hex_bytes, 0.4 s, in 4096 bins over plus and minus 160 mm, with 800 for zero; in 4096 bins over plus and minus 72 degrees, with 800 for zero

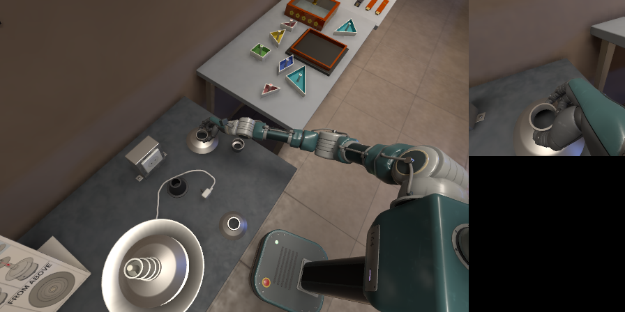R -72 848 546, -67 69 -26, -36 0 93, 31, tips 15 14 124, 14 77 125, 6 44 70, -10 40 62, -21 39 56. Base. Camera 898, 7 88 46, 100 -8 0

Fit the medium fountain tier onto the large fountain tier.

94C8036C1800800800D5F8008008008008008007FF8017DE8018007E07F87FD7EF800800800
